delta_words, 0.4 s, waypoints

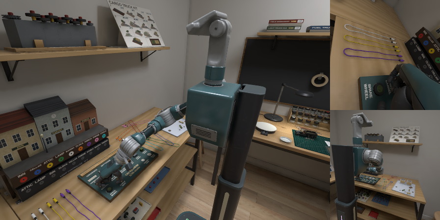R -243 645 558, 0 100 0, -95 0 -32, 27, tips 16 18 107, 16 76 108, 6 44 74, -10 40 66, -22 39 59. Base. Camera 680, 1 40 91, 100 -2 0

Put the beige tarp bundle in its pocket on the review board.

R right 93 up 14 away 135 ccw 11 open 3t500497500i500503500m500500500r500500499l500500500 B500500500
